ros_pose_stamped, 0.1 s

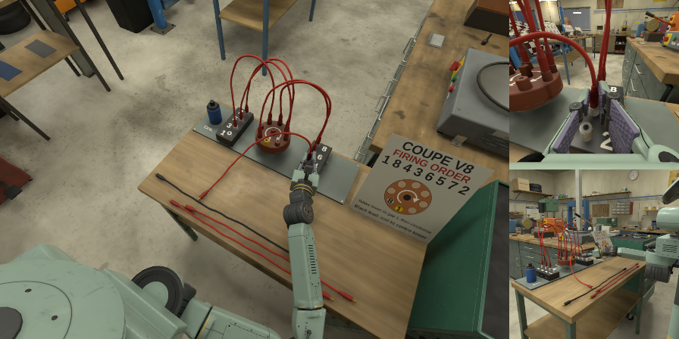R 834 -116 98, 94 26 -21, 27 -96 0, 14. Base. Camera 320 -214 851, 42 27 -86, 53 -85 -1
pose: {position: {x: 0.8337, y: -0.1161, z: 0.0977}, orientation: {x: -0.770, y: -0.107, z: -0.623, w: 0.085}}
gripper: {position: 0.0137}
base: {forward: 0.0000, left: 0.0000, turn_left: 0.000}

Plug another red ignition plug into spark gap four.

pose: {position: {x: 0.8330, y: -0.1154, z: 0.0996}, orientation: {x: -0.770, y: -0.107, z: -0.623, w: 0.085}}
gripper: {position: 0.0239}
